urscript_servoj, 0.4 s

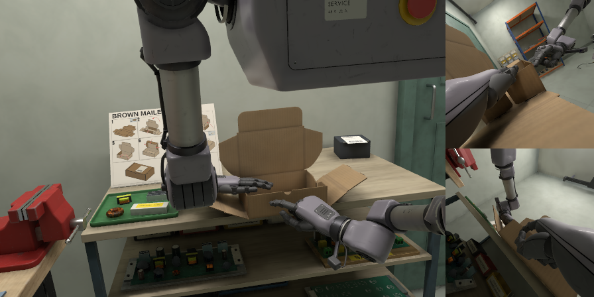R joints -32 -5 97 124 -43 -149, 315 -31 849, 79 32 -52, 35 45 82, 0, tips 33 78 95, 26 110 121, 5 40 64, -11 37 59, -27 37 54. L joints 13 -1 79 63 -98 -84, 416 69 852, -15 -44 -89, 2 89 -45, 28, tips 51 -105 74, 30 -143 97, 5 -153 102, -20 -144 97, -44 -122 86. Torso joints 556. Base. Camera -448 237 1268, 96 -13 -25, -16 -98 -8
servoj([-0.5615, -0.0890, 1.6874, 2.1676, -0.7592, -2.6085]) # right
rq_move(255) # right
set_thumb([0.033, 0.078, 0.095]) # right
set_index([0.026, 0.110, 0.121]) # right
set_middle([0.005, 0.040, 0.064]) # right
set_ring([-0.011, 0.037, 0.059]) # right
set_little([-0.027, 0.037, 0.054]) # right
servoj([0.2268, -0.0093, 1.3810, 1.1081, -1.7132, -1.4602]) # left
rq_move(181) # left
set_thumb([0.051, -0.105, 0.074]) # left
set_index([0.030, -0.143, 0.097]) # left
set_middle([0.005, -0.153, 0.102]) # left
set_ring([-0.020, -0.144, 0.097]) # left
set_little([-0.044, -0.122, 0.086]) # left
set_torso([0.556])
set_base([0.000, 0.000, 0.0000])

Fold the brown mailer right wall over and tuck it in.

servoj([-0.7312, 0.0278, 2.1770, 1.3168, -0.6979, -1.5914]) # right
set_index([0.027, 0.110, 0.121]) # right
set_ring([-0.011, 0.037, 0.058]) # right
servoj([0.2216, -0.0120, 1.3589, 1.0983, -1.7082, -1.4696]) # left
rq_move(178) # left
set_thumb([0.056, -0.104, 0.075]) # left
set_index([0.031, -0.143, 0.097]) # left
set_base([0.000, 0.000, -0.0001])
